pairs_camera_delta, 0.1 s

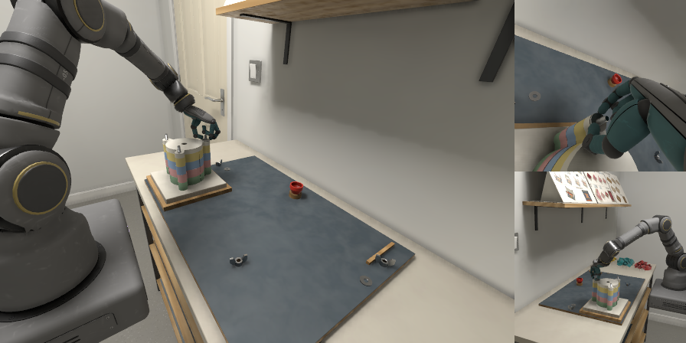R -165 -101 747, -4 87 49, 100 8 -6, 10, tips 14 23 91, 15 53 92, 6 37 53. Base. Camera 409, 5 -89 -45

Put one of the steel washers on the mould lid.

position x=+0 y=+0 z=+0 grip=-1 thumb thumb_x=+0 thumb_y=-1 thumb_z=+0 index index_x=+0 index_y=+1 index_z=+0 middle middle_x=+0 middle_y=+0 middle_z=+0 | base forward=+0 left=+0 turn_left=+0.0
